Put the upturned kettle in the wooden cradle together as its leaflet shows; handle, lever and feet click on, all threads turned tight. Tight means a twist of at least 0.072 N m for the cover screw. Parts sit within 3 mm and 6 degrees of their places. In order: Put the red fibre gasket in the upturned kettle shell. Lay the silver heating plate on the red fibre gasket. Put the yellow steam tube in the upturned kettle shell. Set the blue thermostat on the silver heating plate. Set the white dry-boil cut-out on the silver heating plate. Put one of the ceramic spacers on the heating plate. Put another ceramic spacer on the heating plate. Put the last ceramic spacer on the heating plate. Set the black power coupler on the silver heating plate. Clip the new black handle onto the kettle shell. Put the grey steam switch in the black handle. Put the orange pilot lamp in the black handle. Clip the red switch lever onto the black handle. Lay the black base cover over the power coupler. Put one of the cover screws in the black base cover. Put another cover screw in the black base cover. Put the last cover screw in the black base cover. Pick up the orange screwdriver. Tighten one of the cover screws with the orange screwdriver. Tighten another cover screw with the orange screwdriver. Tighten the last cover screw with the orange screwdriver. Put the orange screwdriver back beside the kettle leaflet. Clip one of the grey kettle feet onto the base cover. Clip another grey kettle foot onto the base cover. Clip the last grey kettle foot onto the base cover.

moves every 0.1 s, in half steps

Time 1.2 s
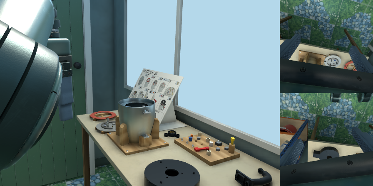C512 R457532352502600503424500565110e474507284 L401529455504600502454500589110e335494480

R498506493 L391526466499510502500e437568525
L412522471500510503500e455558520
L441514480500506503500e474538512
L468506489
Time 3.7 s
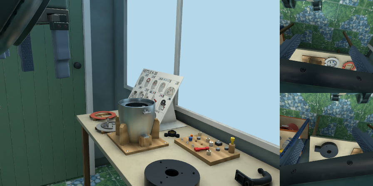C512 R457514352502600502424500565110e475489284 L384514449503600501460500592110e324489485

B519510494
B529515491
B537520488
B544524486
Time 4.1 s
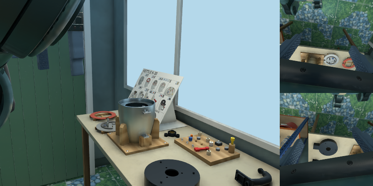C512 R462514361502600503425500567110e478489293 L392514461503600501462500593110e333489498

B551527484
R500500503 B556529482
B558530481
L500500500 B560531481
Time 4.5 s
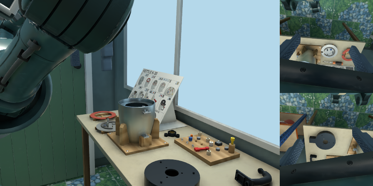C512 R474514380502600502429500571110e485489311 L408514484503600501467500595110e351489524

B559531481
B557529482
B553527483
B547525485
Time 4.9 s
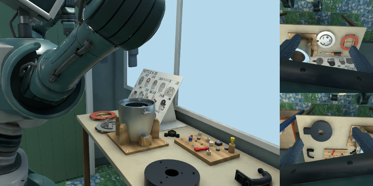C512 R487514400503600502433500574110e495489331 L427514507503600501473500596110e372489550

B540522487
B532517489
B523512492
B514507495
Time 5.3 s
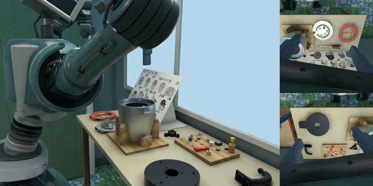C512 R495514412503600502436500577110e500489342 L439514520503600501476500597110e386489565

hold
hold
hold
hold
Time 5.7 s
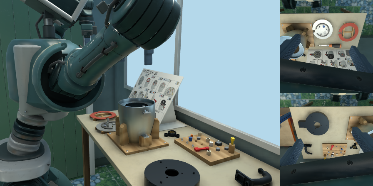C512 R495514412503600502436500577110e501489342 L440514521503600501476500597110e387489566

hold
L500502503500490500460
L502510507500478500460
L505532522499460502462
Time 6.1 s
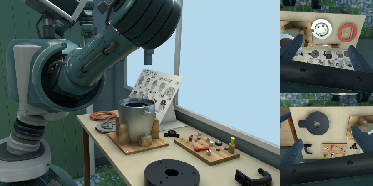C512 R495514412503600502436500577110e501489342 L440515522503600501469500595097e387489566

L508556540499444502500
L512576557499440502500
L514590564500442500500
L514598564500444500500
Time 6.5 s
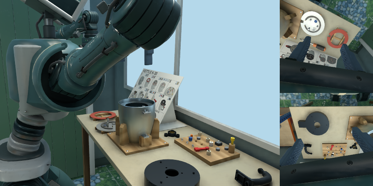C512 R496514412503600502436500577110e501489342 L442530533501600501432500574068e383501570

L514600564500448500500
L514602564500452500500
L514602561500454500500
L515604560500454500500
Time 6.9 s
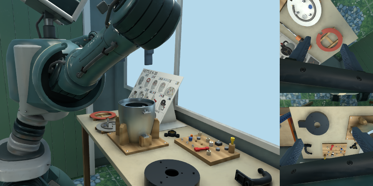C512 R496514412503600502436500577110e501489342 L445553546500600500410500544068e377515571

L515604560500454500500
L515604557501454498500
L512606554501452498500
L511602549500448497500
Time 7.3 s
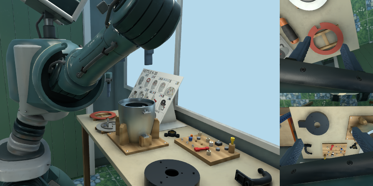C512 R496514412503600502436500577110e501489342 L448575558500600500400500510068e374521570

L512590542500448497500
L508564528500458500500
L505534512500472500500
L502512504500486497500
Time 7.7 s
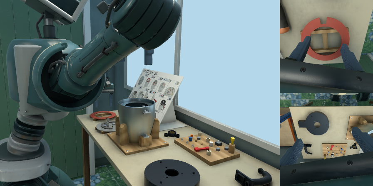C512 R496514412503600502436500577110e501489342 L449590564500600499402500478068e376522571

hold
hold
hold
L498502512
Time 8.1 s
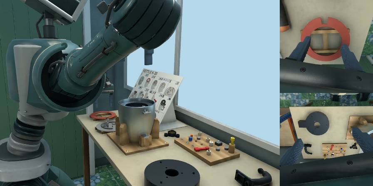C512 R496514412503600502436500577110e501489342 L449590564501600499403501477068e376522571

L494508523
L490522528
L491534526
L496546515
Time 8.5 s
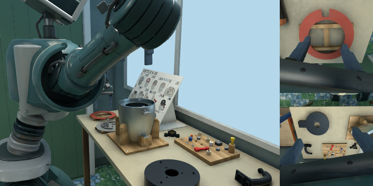C512 R496514412503600502436500577110e501489342 L447594569501600499403501477068e374523570

L499550504
L500542500
L500530500
L498516499
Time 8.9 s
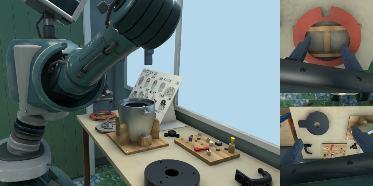C512 R496514412503600502436500577110e501489342 L447603570501600499403501477068e377523571

hold
L500500500
hold
L500500500500500500515
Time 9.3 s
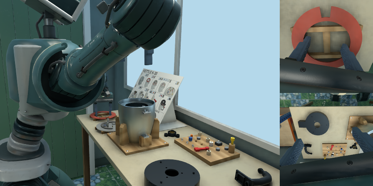C512 R496514412503600502436500577110e501489342 L447604570501600499403501477069e377523571

hold
hold
hold
L500498500
L501484498
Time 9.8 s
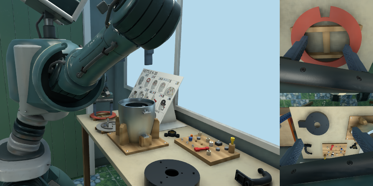C512 R496514412503600502436500577110e501489342 L447604570501600499403501477080e377523571

L503464497
L511442483
L522424464
L536416441
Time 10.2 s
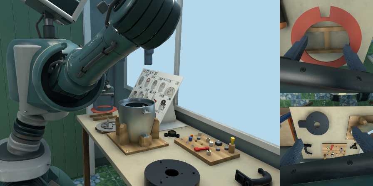C512 R495514412503600502436500577110e501489342 L450592566501600499403501477080e376522571

L545418425502502501500
L551424417
L553428412
L556434409
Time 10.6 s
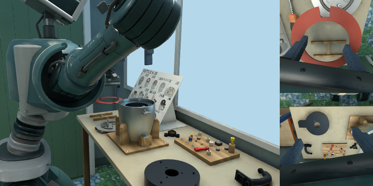C512 R496514412503600502436500577110e501489342 L460575549501600500403501478080e390514574

L557440404
L558448403
L562452401e610442480
L564460399498502499500e614442467
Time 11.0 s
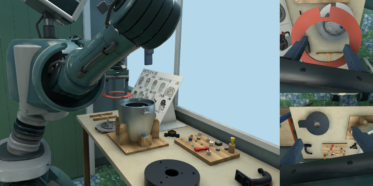C512 R496514412503600502436500577110e501489342 L473563528500600500403500478080e414502573

L565466398e611448458
L565474395
L566482393
L564494399
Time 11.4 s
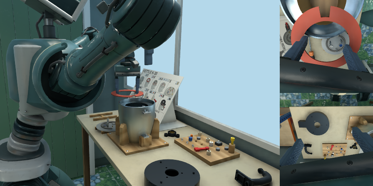C512 R496514412503600502436500577110e501489342 L487557506500600500402500478080e438493561

L557502407
L542510434498502499500e562494448
L527514462
L511510483
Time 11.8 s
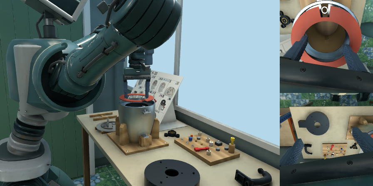C512 R496514412503600502436500577110e501489342 L497559491500600500402500479080e453491550

L503504497
hold
hold
hold
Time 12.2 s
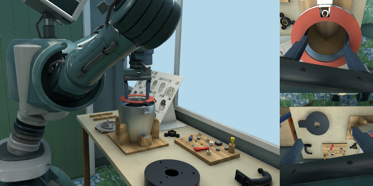C512 R496514412503600502436500577110e501489342 L497559490501600500402501479080e453491550

hold
L499504504
L498508506
L498508506
L499508502
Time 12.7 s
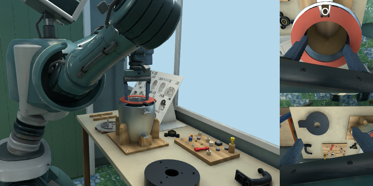C512 R496514412503600502436500577110e501489342 L496560491501600500402501479080e453492551

L500510500
L501510498
L500510500
L500510500502500501500
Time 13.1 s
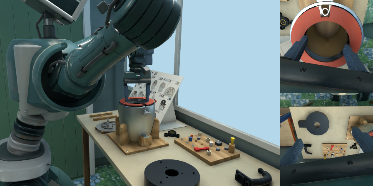C512 R496514412503600502436500577110e501489342 L496563491501600500402501479080e453493551

L500510500
L500510500
L500510500
L500510500
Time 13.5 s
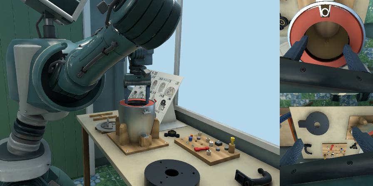C512 R496514412503600502436500577110e501489342 L496565491500600500402500479080e454494550

L500510500
L500510500
L500510500
L500500500
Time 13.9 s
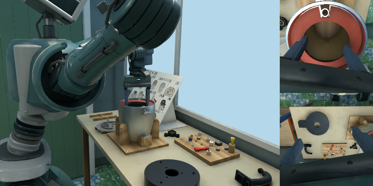C512 R495514412503600502436500577110e501489342 L496566491500600500402500479080e455495550

hold
hold
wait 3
L500500500500500500490
L500500500499500502490
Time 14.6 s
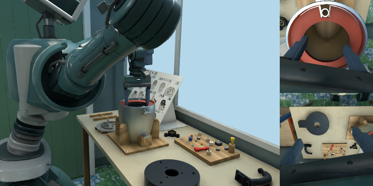C512 R496514412503600502436500577110e501489342 L497566491500600500402501479076e454495550

L498500499499500502492
hold
L500498500
L500488500
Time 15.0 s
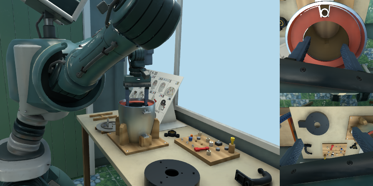C512 R496514412503600502436500577110e501489342 L496566491500600500402500479068e454495551

L499472502
L486464517500510500500
L471462538500522500500
L450470563500528500500
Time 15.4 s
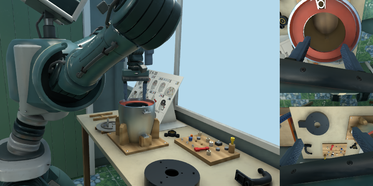C512 R496514412503600502436500577110e501489342 L493559495500600500401500487068e449493554

L432480581500530500500
L423502589500532500500e394520567
L421524588500532500500e390532559
L424552578502532501500e398546550
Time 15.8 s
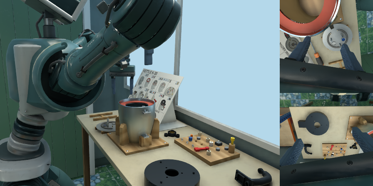C512 R496514412503600502436500577110e501489342 L478559513501600499401501510068e427497568

L432576563502532501500
L446592546502532501500
L460598529502532501500
L477582515500526500500
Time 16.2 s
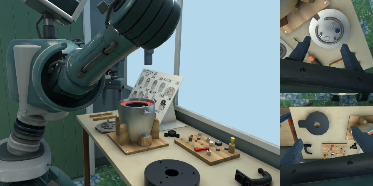C512 R495514412503600502436500577110e501489342 L465578523501600500406501534068e413510574

L489554507500516500500
L496526502501508498500
hold
hold
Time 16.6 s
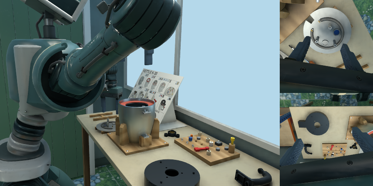C512 R496514412503600502436500577110e501489342 L464585524501600500409501541068e412514575

hold
L504504511499500502503
L506510521e492498501
L506524524
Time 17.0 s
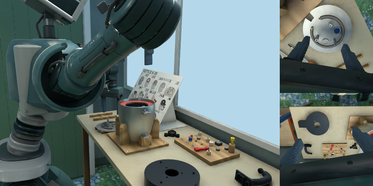C512 R496514412503600502436500577110e501489342 L465586526501600499409501541071e411514575

L506536521
L503548513
L502552504
L502544501
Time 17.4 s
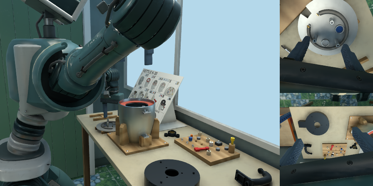C512 R496514412503600502436500577110e501489342 L465596529501600499409501541071e411517575

L500530500
L500514500
hold
hold
hold
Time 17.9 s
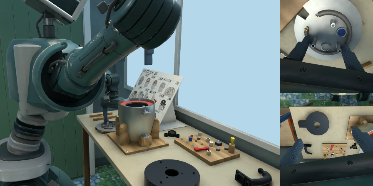C512 R496514412503600502436500577110e501489342 L465600529501600499409501541071e412519575

L500500500499500502486
hold
hold
hold
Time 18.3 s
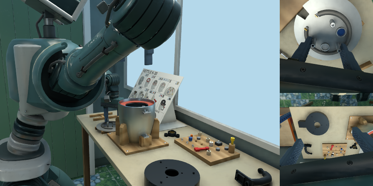C512 R496514412503600502436500577110e501489342 L465600529500600499409501541062e413519575

L500492500
L500476500
L498446499
L495410496500502500500e477462499
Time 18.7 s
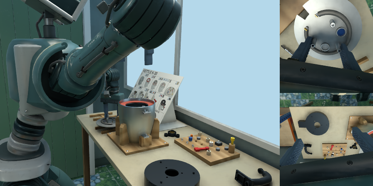C512 R496514412503600502436500577110e501489342 L465592529500600499409501541062e411517576

L491388489500504500500e477454496
L487380481502504501500e483454496
L487382468502506501500e499452492
L496386452500508500500e522446487
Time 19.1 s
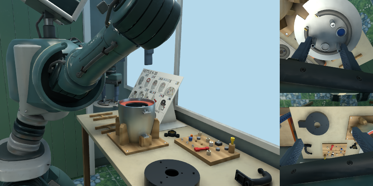C512 R495514412503600502436500577110e501489342 L463566524500600500411501545062e408507574

L511402434499508502500e552436478
L528422417499506502500
L545448402500506500500
L557472394500508500500
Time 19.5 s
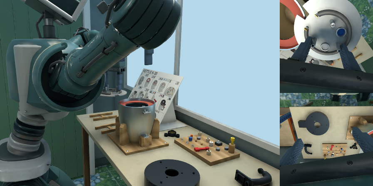C512 R496514412503600502436500577110e501489342 L470552505500600500413500550062e424494568

L565490395500508500500e620460431
L565504401498506499500e608472424
L557510420498504499500e585488436
L542510447e556498455
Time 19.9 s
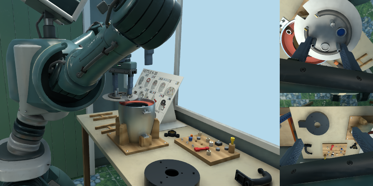C512 R496514412503600502436500577110e501489342 L483552487499600500415499553062e447487553

L526506472498502499500
hold
L503500497
hold
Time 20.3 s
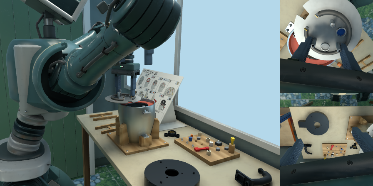C512 R496514412503600502436500577110e501489342 L485553484500600500416500554062e451487550

hold
L512502510
L527506520499500502500
L549510536
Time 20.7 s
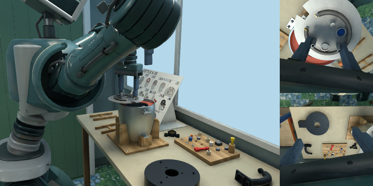C512 R496514412503600502436500577110e501489342 L489554487499600499416500554062e451489550

L564514546
L555514541
L533512525500502500500
L517506511
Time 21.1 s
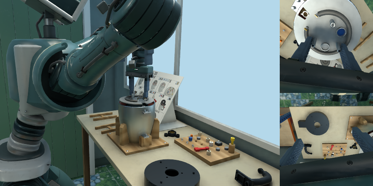C512 R496514412503600502436500577110e501489342 L499557495499600499416500555062e452494552

L505502504500500500500
hold
hold
L498500499
L498502499
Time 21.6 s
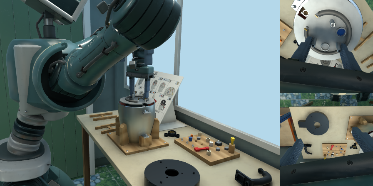C512 R496514412503600502436500577110e501489342 L499557495499600499416500554062e452494552

L498506499
L500508500e500496497
L500508500
L501508498
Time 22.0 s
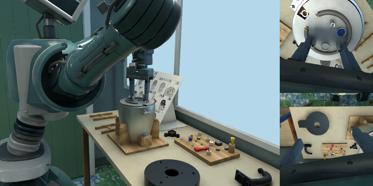C512 R496514412503600502436500577110e501489342 L499559495499600499416500554062e452494552

L498508499
L500508500
L500508500
L500508500
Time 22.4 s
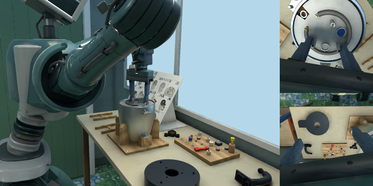C512 R496514412503600502436500577110e501489342 L499561495499600499416500554062e453495552

L500508500
L500508500
L500506500
hold
hold
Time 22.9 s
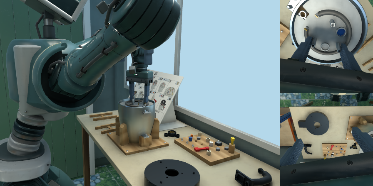C512 R495514412503600502436500577110e501489342 L499562495500600499416500554062e453495552

L500500500500500500500
hold
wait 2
R513506506500502500460 L500500500500500500510
R530516514500506500460 L500498500
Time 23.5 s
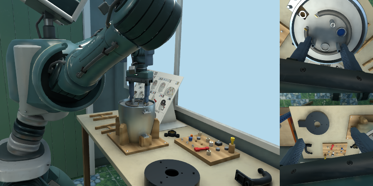C512 R497515413503600502437500577099e501490343 L499562495500600499416500554069e453495552

R555532525499506502460 L500488500
R577544536499506502460 L500476500
R592552543500506500460e529502527 L499460504502500501500
R596556547500506500460e530498533 L493450512
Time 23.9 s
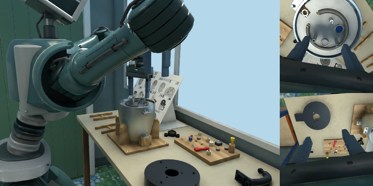C512 R514525421502600501440500580063e507491347 L499556495499600500416500554072e452493552

R599560547500506500460e533500538 L476458535
R599562547500506500461 L460474560
R598562548501506498500 L447484581
R596562547501506498500 L440490590
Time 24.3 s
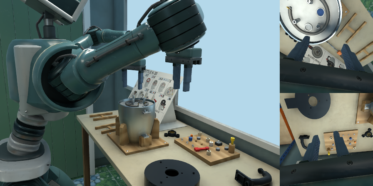C512 R535538431501600500444500583027e515492356 L489550509500600499416500554072e440492560

R598564545e536508556 L435496597e397518554
R596566547500504497500e537508562 L435502597e392524548
R595566546500506497500e537516565 L435506597e391534539
R595568546500506500500e536522569 L435508597e393540531
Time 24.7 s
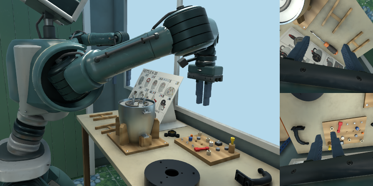C512 R555553440501600500447501585020e523494370 L475551530500600499416500554072e417498571

R596570544500506500500e535528574 L435512597e393546522
R595572543501506498500e531534578 L437516596e398548513
R592574543501504498500 L441524589e408546504
R590574545501504498500 L447526578
